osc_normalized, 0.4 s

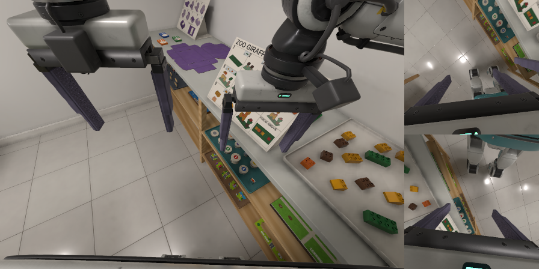R 356 -110 220, 0 0 -100, 0 100 0, 128. L 346 139 295, 0 0 -100, 0 -100 0, 128. Base. Head 1 50. Camera 147 2 501, 64 2 -77, 3 -100 0

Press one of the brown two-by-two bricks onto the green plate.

[0.000, 0.000, 0.000, 0.000, 0.000, 0.000, -1.00, 0.000, 0.000, 0.000, 0.000, 0.000, 0.000, -1.00, 0.704, -0.004, -0.015, 0.000, 0.000]
